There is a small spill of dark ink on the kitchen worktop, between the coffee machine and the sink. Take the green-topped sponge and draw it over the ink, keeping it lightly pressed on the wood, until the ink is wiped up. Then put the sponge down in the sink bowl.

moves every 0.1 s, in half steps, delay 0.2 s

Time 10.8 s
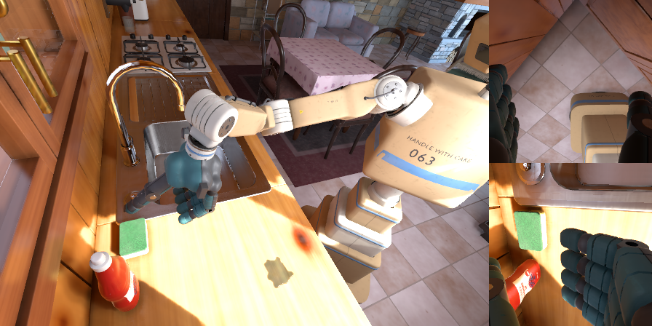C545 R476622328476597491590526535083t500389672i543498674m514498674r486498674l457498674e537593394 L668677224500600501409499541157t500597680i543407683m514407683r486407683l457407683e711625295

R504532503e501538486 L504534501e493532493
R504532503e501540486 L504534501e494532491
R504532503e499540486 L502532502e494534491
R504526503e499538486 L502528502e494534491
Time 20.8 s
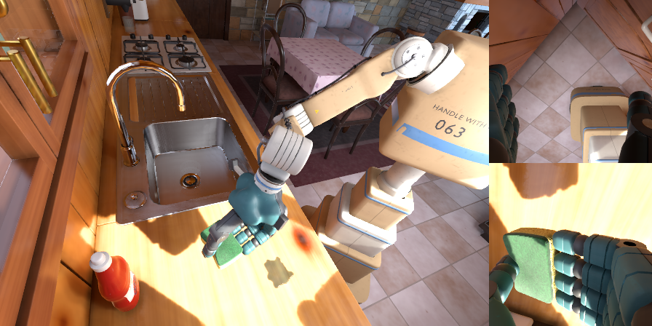C545 R515629312479596484577526559047t500418679i543490666m514490666r486490666l457490666e552596396 L668646224500600500409499541157t500597680i543407683m514407683r486407683l457407683e710595295

R584544463500482500500
R582544462500482500500 L502496502
R578540463500484500500
R564530471500486500500
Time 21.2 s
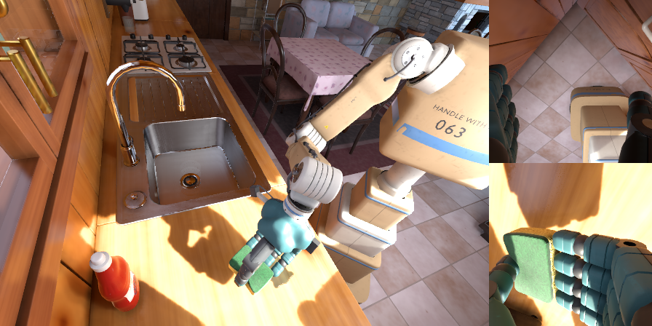C545 R533640303481596482568526569047t500418679i543490666m514490666r486490666l457490666e565608389 L668646224500600500409499541157t500597680i543407683m514407683r486407683l457407683e710595295

R546520482498490500500
R522508492
R506500499
hold
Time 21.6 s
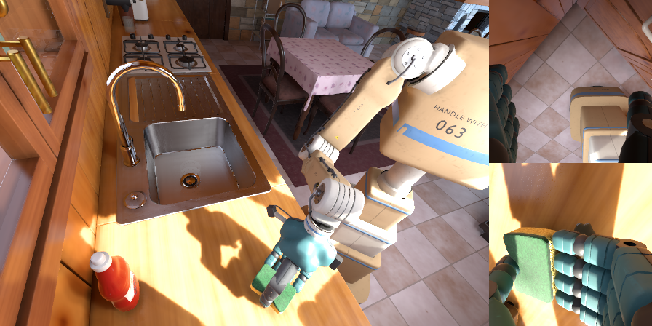C545 R545647298483596480561527575047t500418679i543490666m514490666r486490666l457490666e578615384 L668647224500600501409499541157t500597680i543407683m514407683r486407683l457407683e710595295

hold
hold
hold
R498496502
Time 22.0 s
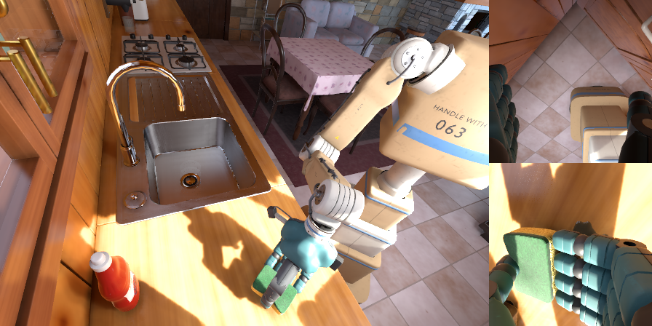C545 R545647297483596479561527575047t500418679i543490666m514490666r486490666l457490666e578616384 L668646224500600501409499541157t500597680i543407683m514407683r486407683l457407683e710595295

hold
hold
R502500502
R502516502
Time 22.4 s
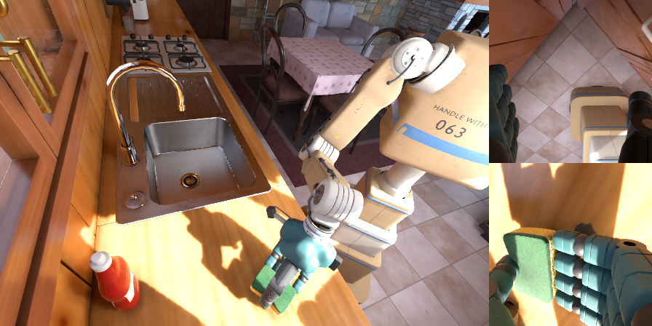C545 R545647297483596479561526575047t500418679i543490666m514490666r486490666l457490666e578615384 L668646224500600501409499541157t500597680i543407683m514407683r486407683l457407683e710595295

R505532505
R515528517
R529514532
R537502543
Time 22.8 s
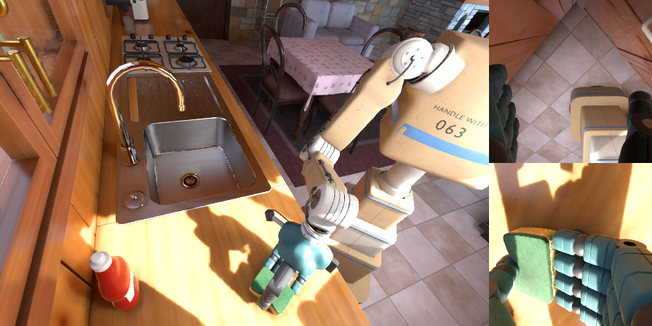C545 R545652298483596480561526574047t500418679i543490666m514490666r486490666l457490666e579617385 L668646224500600501409499541157t500597680i543407683m514407683r486407683l457407683e710595295

R540500548
R540500548
R540498546502500498500
R540498548
